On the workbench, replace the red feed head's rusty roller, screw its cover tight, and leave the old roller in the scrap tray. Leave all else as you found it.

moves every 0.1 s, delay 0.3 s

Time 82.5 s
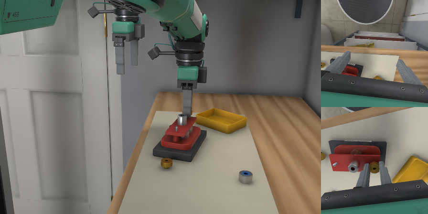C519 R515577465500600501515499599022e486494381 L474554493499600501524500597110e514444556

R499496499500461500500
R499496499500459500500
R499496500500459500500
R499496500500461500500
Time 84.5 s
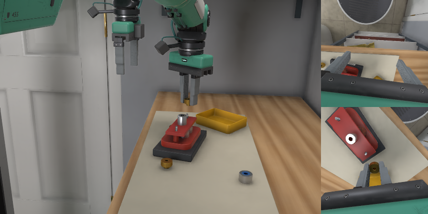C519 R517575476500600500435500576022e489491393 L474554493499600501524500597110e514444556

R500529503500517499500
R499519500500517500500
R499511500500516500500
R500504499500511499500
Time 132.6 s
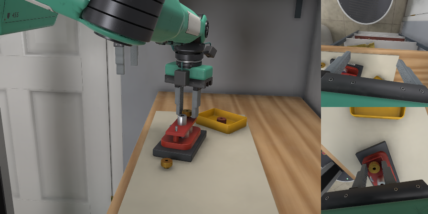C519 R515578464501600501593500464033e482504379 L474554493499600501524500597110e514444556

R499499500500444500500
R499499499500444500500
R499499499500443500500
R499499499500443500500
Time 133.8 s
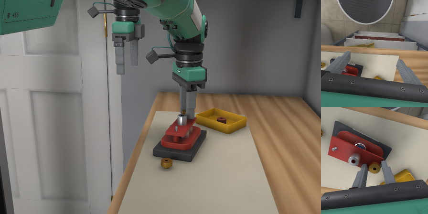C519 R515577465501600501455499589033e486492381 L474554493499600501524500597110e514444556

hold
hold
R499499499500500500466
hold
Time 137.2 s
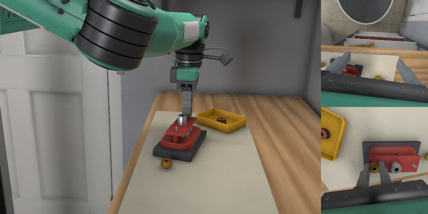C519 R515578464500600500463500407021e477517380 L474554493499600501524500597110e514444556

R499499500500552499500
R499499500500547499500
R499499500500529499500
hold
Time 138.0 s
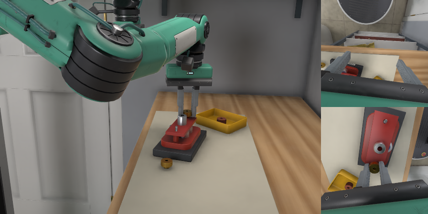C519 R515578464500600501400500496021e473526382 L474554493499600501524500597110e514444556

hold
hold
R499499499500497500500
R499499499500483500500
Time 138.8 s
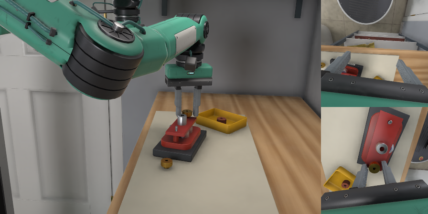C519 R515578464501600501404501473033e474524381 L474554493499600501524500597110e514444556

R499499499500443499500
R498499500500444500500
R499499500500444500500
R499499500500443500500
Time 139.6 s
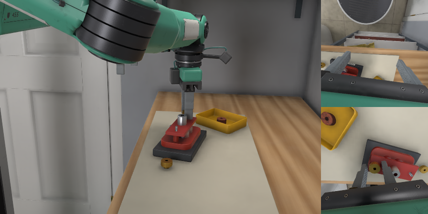C519 R515578464501600501529500404033e480510379 L474554493499600501524500597110e514444556

R499499500500444500500
R498499499500444500500
R499499500500443500500
R499499500500443500500
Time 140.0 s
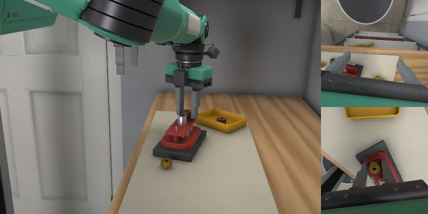C519 R515578464501600500589500454033e482504379 L474554493499600501524500597110e514444556

R499499500500443500500
R499499499500444500500
R499499499500444500500
R499499499500444500500
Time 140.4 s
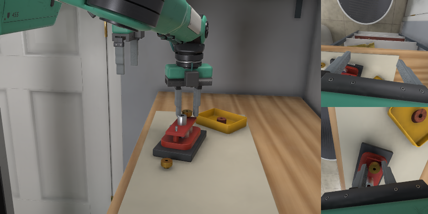C519 R515578465501600500594499533033e484499380 L474554493499600501524500597110e514444556

R499499500500443500500
R498499500500444500500
R499498499500444500500
R499499499500443500500
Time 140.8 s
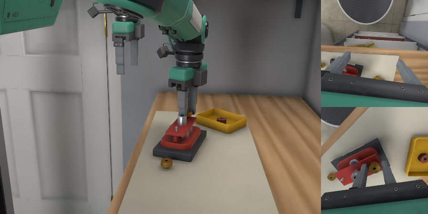C519 R515578465501600501541499591033e485495381 L474554493499600501524500597110e514444556

R499499499500444500500
R499499500500447500500
R499499500500454500500
R499499500500471500500
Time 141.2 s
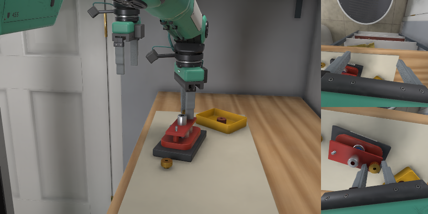C519 R515578464500600501463499593033e486492382 L474554493499600501524500597110e514444556

R499499499500489499500
hold
R499499499500500500466
hold
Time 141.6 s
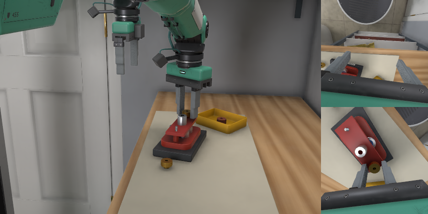C519 R515578465501600501426500568033e487490382 L474554493499600501524500597110e514444556

hold
hold
hold
hold
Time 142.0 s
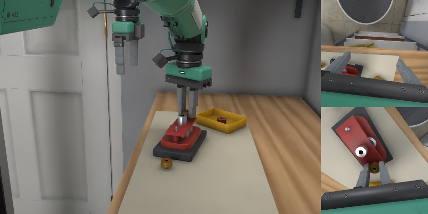C519 R515578465501600501426500568021e487490382 L474554493499600501524500597110e514444556

R499499500500517500500
R499499500500535500500
R499499500500548500500
R499499499500553500500
R499499499500556500500e499506500
R499499499500556500500
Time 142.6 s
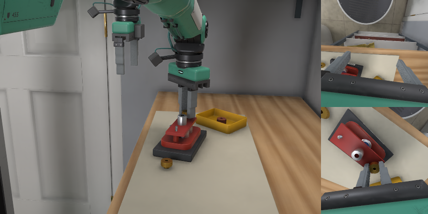C519 R515578465501600501460500592021e486492382 L474554493499600501524500597110e514444556

R499499499501556500500
R499499499501557500500
R499499499501557500500
R499499499501557500500
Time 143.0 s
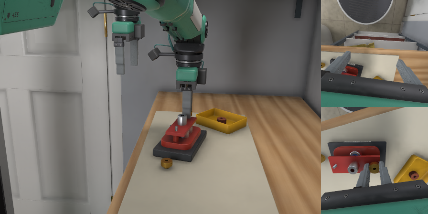C519 R515578465501600500538499593021e486494381 L474554493499600501524500597110e514444556

R499499499501557500500
R499499499501556500500
R499499499501556500500
R499499499501556499500
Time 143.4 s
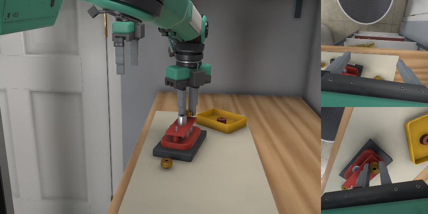C519 R515578465500600500593500536021e484499380 L474554493499600501524500597110e514444556

R499499499501557499500
R499499499501556499500
R498499499501556499500
R498499499501556499500
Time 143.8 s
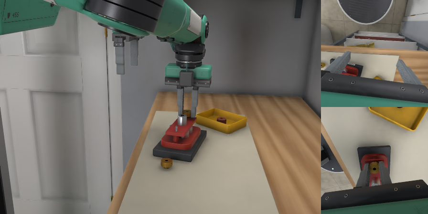C519 R515578465500600500591500458021e483504380 L474554493499600501524500597110e514444556

R498499499500556499500
R498499500500557499500
R499499500500556499500
R499499500500556499500
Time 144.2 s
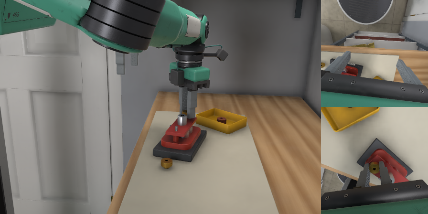C519 R515578464500600500532500405021e480510379 L475554493499600501524500597110e514444556

R499499500500556499500
R499499500500557499500
R499499500500557499500
R499499500500556499500
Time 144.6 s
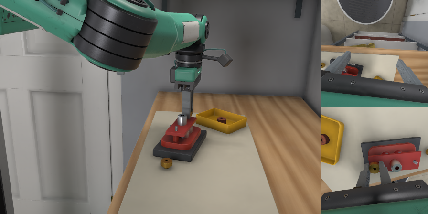C519 R515578464500600501454501411021e478516380 L474554493499600501524500597110e514444556

R499499500500552500500
R499499500500546500500
R499499500500529500500
R499499500500511500500
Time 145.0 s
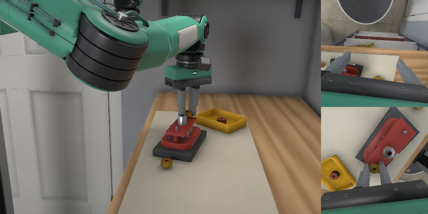C519 R515578464500600501405501470021e474524381 L474554493499600501524500597110e514444556

R499499500500502500500
hold
hold
R499499500500500500512
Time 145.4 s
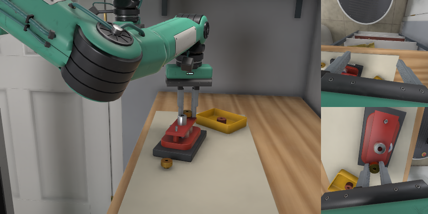C519 R515578464501600501400501496021e473526381 L474554493499600501524500597110e514444556

hold
hold
hold
R499499499500497500500
R499499499500483499500
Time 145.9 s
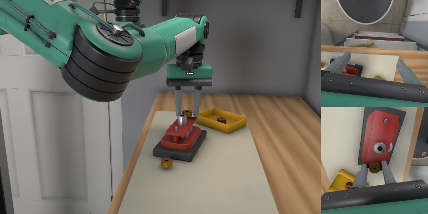C519 R515578464500600501400500496033e473526382 L474554493499600501524500597110e514444556

R499499499500466499500
R498499499500454500500
R498499499500447500500
R499499499500445500500e510479497
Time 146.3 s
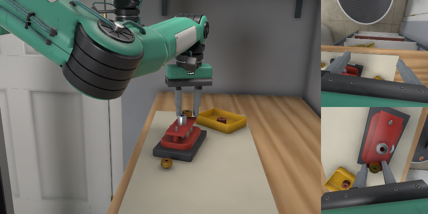C519 R515578464501600501404501473033e474524381 L474554493499600501524500597110e514444556

R499499500500444500500
R499499500500443500500
R499499500500443500500
R499499499500444499500
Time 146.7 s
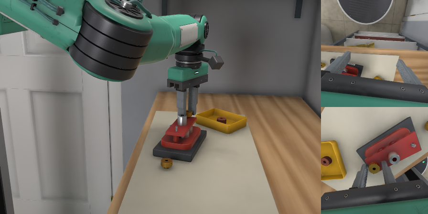C519 R515578464501600501450501413033e478516379 L474554493499600501524500597110e514444556

R499499499500444499500
R499499499500444500500
R499498500500444500500
R498499500500443500500
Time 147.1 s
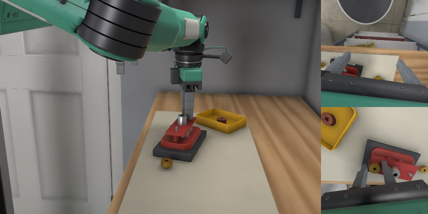C519 R515578464501600501529500404033e480509379 L474554493499600501524500597110e514444556

R499499500500443500500
R499499500500444500500
R499499499500444500500
R499499499500444500500
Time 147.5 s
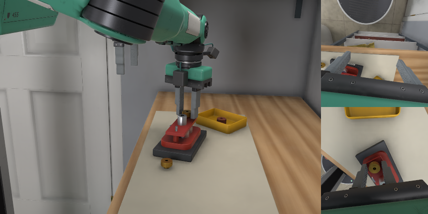C519 R515578465501600501589500455033e483504379 L474554493499600501524500597110e514444556

R499499499500443500500
R499499500500444500500
R498499500500444500500
R499499500500444500500
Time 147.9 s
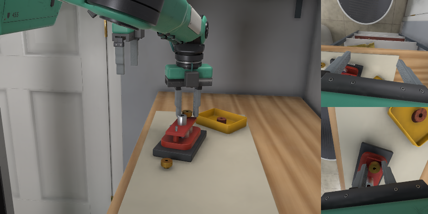C519 R515578464501600501594499533033e484499380 L474554493499600501524500597110e514444556

R499499499500443500500
R499499499500444500500
R499499499500444499500
R499499500500443499500
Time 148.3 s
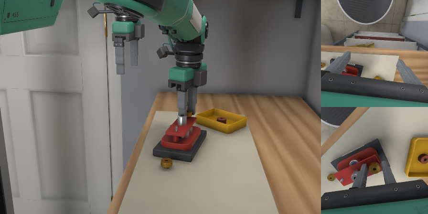C519 R515578465500600501541499591033e485495381 L474554493499600501524500597110e514444556

R499498500500444500500
R499499499500447500500
R499500499500454500500
R499499499500471500500
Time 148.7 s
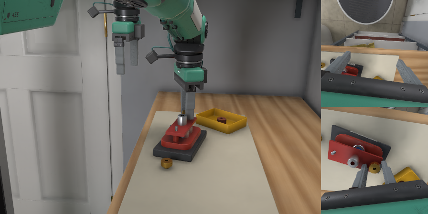C519 R515578465501600501463499593033e486491382 L474554493499600501524500597110e514444556

hold
hold
R498499500500500500466
hold
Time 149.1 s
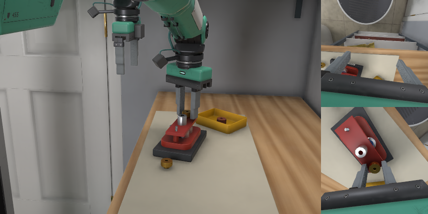C519 R515578464500600501426499568033e487490382 L474554493499600501524500597110e514444556

hold
hold
hold
hold
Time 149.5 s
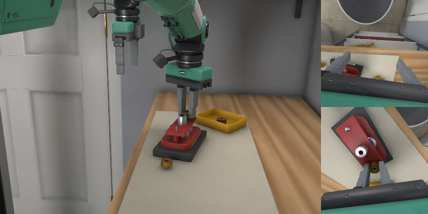C519 R515578465500600501426499568021e487490382 L474554493499600501524500597110e514444556

R499499500500518500500
R499499499500536500500
R499499499500549500500
R499499499500554500500
R499499499500557500500
R499499499500557500500
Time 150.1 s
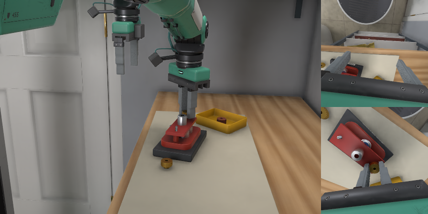C519 R515578465501600501461499592021e486491381 L474554493499600501524500597110e514444556

R499499499500557500500
R499499499500557500500e498507499
R499499499500558500500
R499499499500558500500
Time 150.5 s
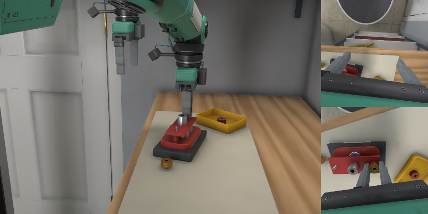C519 R515578465501600501540499592021e485495381 L474554493499600501524500597110e514444556

R499499499500558500500
R498499499501558500500
R498499499501557500500
R498499499501557500500
